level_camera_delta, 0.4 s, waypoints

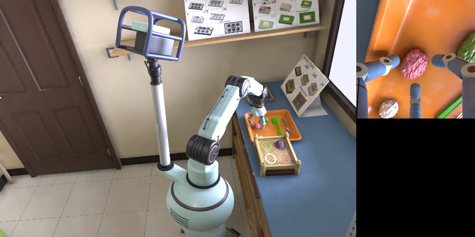R 374 1154 1438, 0 100 1, 99 0 -10, 55, tips 0 -36 146, 30 18 146, -31 17 146. Base. Camera 1181, -8 58 81, 99 14 0

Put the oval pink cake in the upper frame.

R500509500500500500501t500500500i500500500m500500500 B500500500
